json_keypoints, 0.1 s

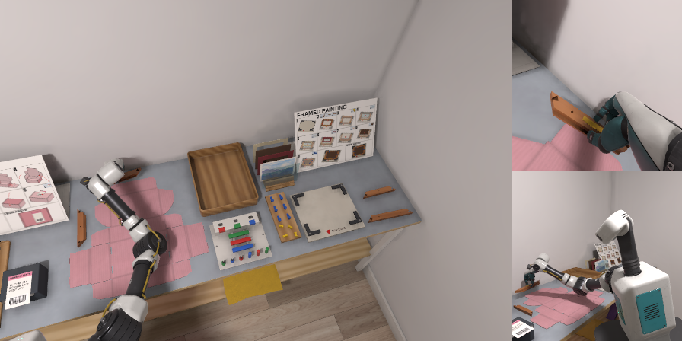R 563 -644 73, 6 -5 -100, 80 -59 7, 9, tips 15 30 124, 15 63 125, 7 44 65, -10 40 57, -21 40 52. Base. Camera -286 -202 1292, 23 -53 -82, -88 -47 6
{"arm": {"points": [556.6, -637.7, 193.1, 551.9, -635.0, 72.3, 575.0, -652.0, 74.5], "thumb": [15.1, 30.0, 123.9], "index": [15.1, 63.5, 125.1], "middle": [6.6, 43.9, 64.9], "ring": [-9.6, 40.4, 57.5], "little": [-21.1, 40.0, 52.3]}, "base": [0.0, 0.0, 0.000]}

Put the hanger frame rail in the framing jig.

{"arm": {"points": [547.9, -610.8, 203.2, 546.1, -609.5, 82.8, 564.5, -617.2, 84.2], "thumb": [16.2, 46.2, 118.6], "index": [17.4, 46.9, 119.5], "middle": [6.6, 44.4, 62.9], "ring": [-10.1, 41.1, 56.7], "little": [-20.6, 40.1, 52.3]}, "base": [0.1, 0.1, 0.000]}
